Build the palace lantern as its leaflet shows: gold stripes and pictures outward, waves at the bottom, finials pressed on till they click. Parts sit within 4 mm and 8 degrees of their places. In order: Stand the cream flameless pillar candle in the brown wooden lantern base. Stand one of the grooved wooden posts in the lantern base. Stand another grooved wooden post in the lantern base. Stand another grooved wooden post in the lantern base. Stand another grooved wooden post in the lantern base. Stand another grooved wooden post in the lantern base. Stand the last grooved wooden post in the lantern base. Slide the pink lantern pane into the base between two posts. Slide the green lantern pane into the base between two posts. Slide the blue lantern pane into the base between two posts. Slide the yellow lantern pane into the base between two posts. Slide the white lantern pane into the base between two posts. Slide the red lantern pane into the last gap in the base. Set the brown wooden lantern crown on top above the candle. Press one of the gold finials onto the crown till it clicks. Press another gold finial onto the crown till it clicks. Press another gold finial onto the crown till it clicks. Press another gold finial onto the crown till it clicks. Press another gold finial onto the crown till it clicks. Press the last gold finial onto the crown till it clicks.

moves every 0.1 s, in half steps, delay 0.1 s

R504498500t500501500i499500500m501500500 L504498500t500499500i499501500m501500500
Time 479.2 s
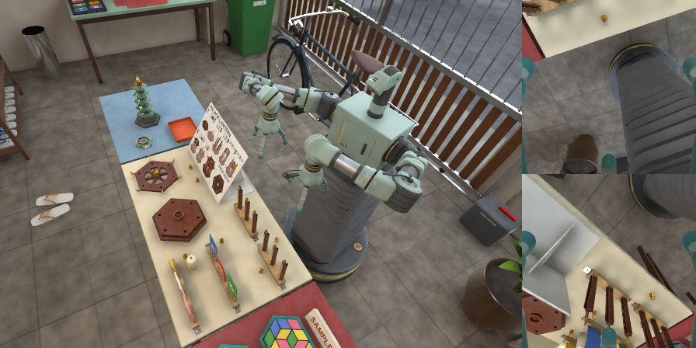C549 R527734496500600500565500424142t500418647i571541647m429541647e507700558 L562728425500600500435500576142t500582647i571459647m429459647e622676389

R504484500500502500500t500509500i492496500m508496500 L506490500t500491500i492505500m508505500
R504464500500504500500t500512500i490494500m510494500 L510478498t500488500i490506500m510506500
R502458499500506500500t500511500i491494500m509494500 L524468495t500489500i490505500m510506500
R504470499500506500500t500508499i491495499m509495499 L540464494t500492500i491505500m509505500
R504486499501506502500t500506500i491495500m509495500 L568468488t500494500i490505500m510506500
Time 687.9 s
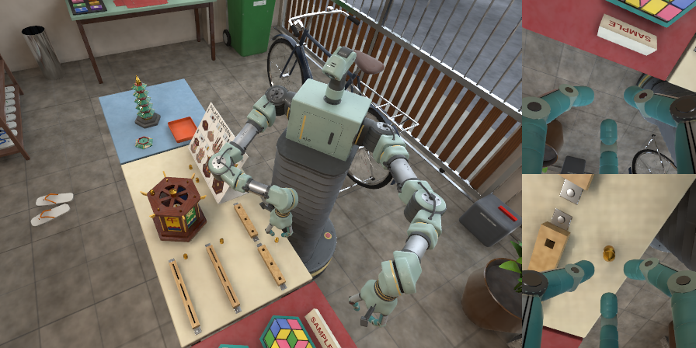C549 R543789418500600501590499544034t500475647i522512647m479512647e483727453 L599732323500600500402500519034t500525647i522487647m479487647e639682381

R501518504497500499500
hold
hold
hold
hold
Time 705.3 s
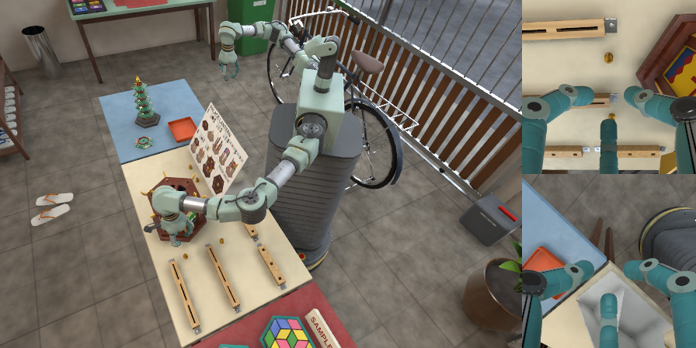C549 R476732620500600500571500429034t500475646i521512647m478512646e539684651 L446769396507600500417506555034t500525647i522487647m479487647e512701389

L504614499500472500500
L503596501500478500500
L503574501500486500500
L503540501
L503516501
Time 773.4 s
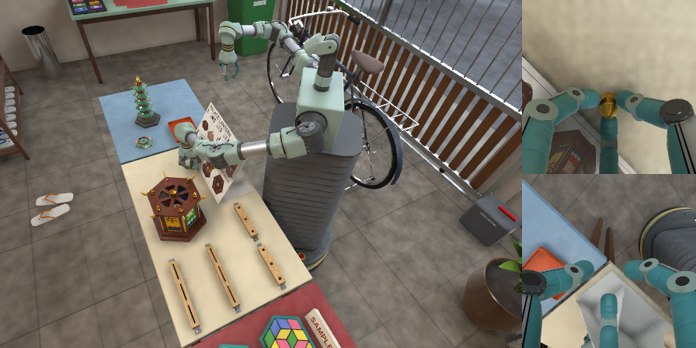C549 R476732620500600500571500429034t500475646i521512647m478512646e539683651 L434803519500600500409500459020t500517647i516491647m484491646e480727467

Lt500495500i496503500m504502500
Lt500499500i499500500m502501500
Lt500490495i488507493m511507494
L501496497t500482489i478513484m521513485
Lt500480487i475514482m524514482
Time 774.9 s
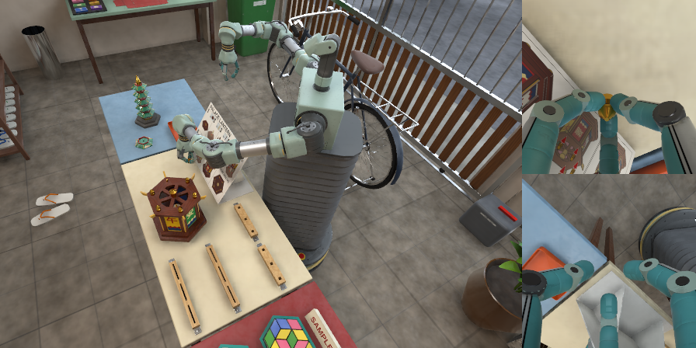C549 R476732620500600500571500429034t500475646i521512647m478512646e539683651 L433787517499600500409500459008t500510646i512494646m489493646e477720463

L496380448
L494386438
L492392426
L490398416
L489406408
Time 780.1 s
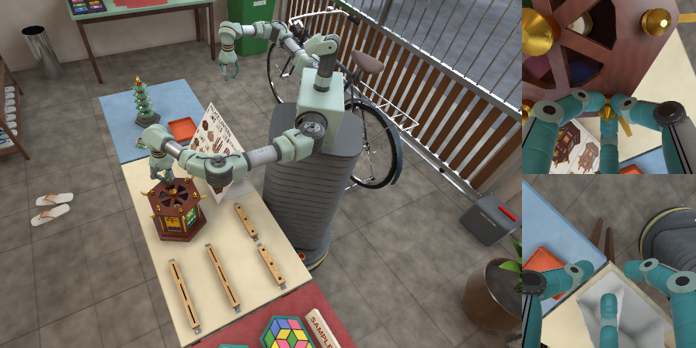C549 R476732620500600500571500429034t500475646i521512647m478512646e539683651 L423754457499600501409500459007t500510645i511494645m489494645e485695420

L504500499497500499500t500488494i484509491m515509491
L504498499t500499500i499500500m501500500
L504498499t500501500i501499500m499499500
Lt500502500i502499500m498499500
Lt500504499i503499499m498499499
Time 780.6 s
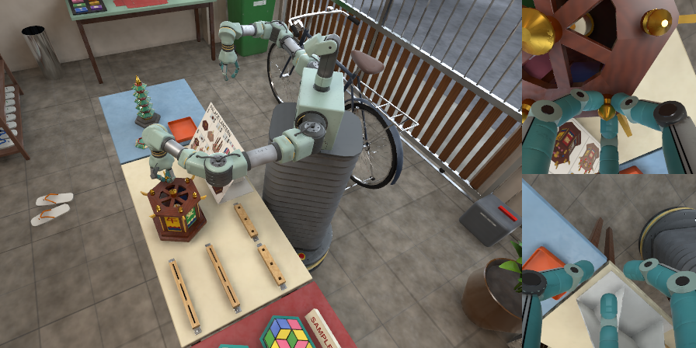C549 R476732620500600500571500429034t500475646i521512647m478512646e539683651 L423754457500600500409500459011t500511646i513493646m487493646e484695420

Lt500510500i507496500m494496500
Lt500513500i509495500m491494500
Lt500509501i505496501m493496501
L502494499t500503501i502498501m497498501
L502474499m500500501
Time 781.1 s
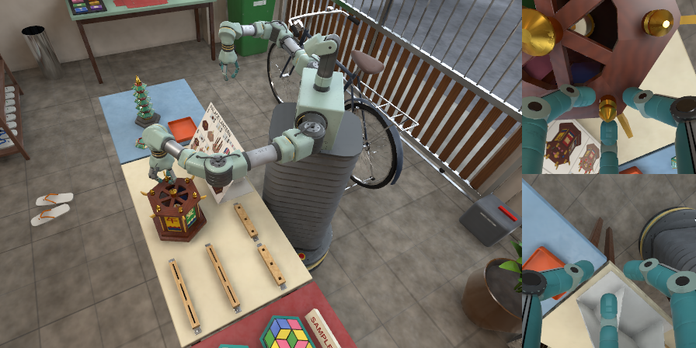C549 R476732620500600500571500429034t500475646i521512647m478512646e539683651 L423754456500600500409500459033t500524646i521488646m479488646e484695420

L504450500t500504500i503498500m497498501
L507438508t500512500i510494500m490494500
L512442515t500514500i512493500m489493500
L521446535i509495500m491495500
L532446556t500504500
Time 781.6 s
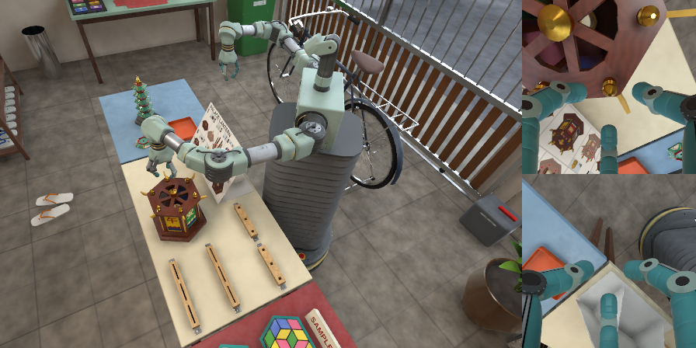C549 R476732620500600500571500429034t500475646i521512647m478512646e539683651 L424744458500600500409500459054t500536647i530483647m470483646e484690420

L545450579
L555460595
L558472604502500499500
L559484608
L559498608
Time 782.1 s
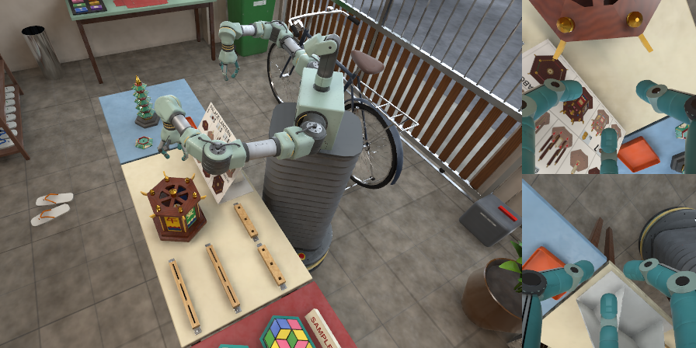C549 R476732620500600500571500429034t500475646i521512647m478512646e539683651 L435735478499600500409499459059t500538647i533481647m467481647e483685425

L561512605
L550520588
L537526565
L523530538
L515530518
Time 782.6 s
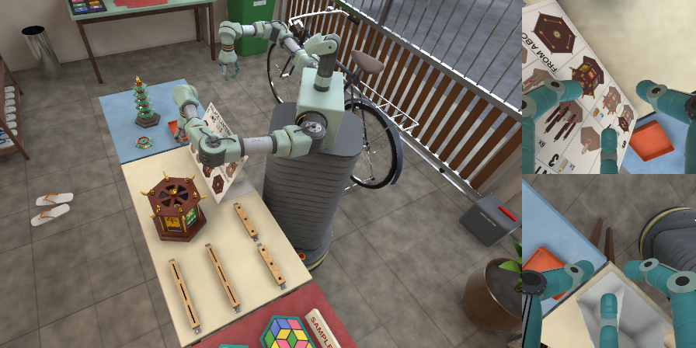C549 R476732620500600500571500429034t500475646i521512647m478512646e539683651 L446739498500600500409500459059t500538647i533481647m467481647e478688435

L508520505
hold
L502500499
hold
hold
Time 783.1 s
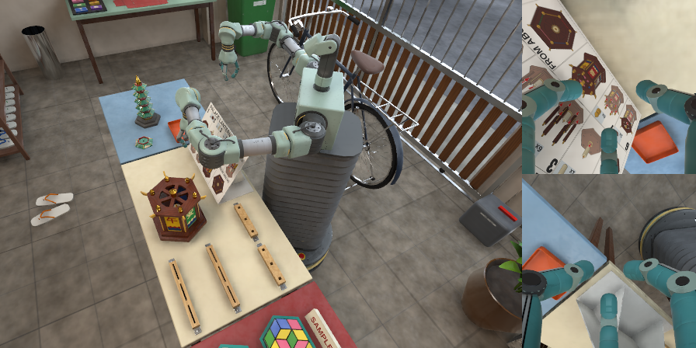C549 R476732620500600500571500429034t500475646i521512647m478512646e539683651 L447742500500600500409500459059t500538647i533481647m467481647e478691436

hold
hold
hold
L502498495
hold
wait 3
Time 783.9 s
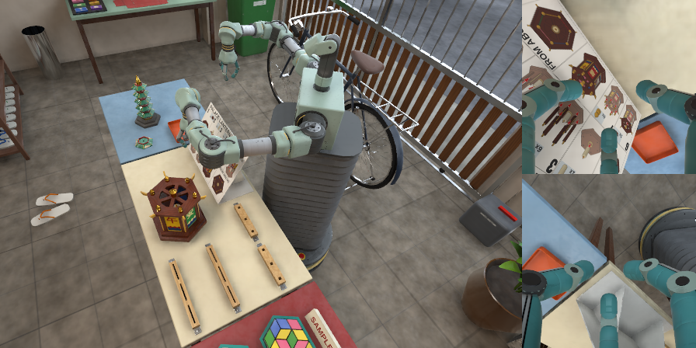C549 R476732620500600500571500429034t500475646i521512647m478512646e539683651 L447742500500600500409500459059t500538647i533481647m467481647e478691436

hold
hold
hold
hold
hold
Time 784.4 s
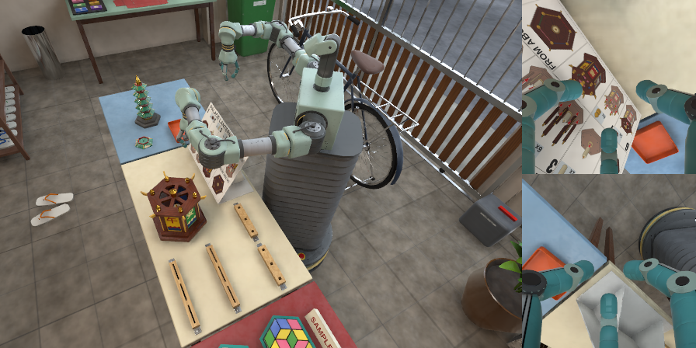C549 R476732620500600500571500429034t500475646i521512647m478512646e539683651 L447743500500600500409500459059t500538647i533481647m467481647e478691436

hold
hold
hold
hold
hold
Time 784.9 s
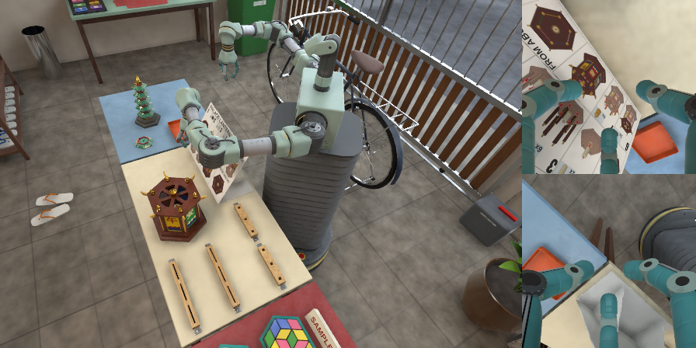C549 R476732620500600500571500429034t500475646i521512647m478512646e539683651 L447743500500600500409500459059t500538647i533481647m467481647e478691436

done
